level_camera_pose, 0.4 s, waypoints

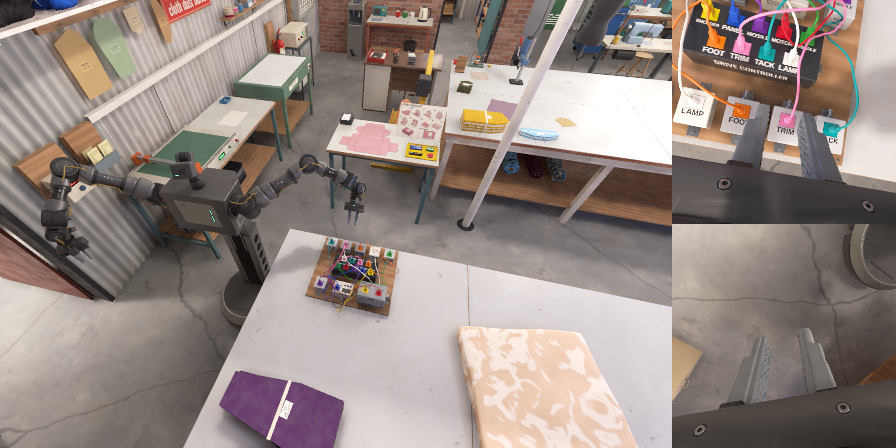R -1275 1218 850, 1 100 -1, 84 0 55, 27. L 81 1268 1121, -14 81 -56, -97 0 25, 27. Base. Camera 2391, -1 75 66, 100 1 0
R181805463501600499584500555027 L520817530486581444403500525027 B500500500

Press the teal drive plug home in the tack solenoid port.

R181805462501600499584500555027 L507812558487585448403500525027
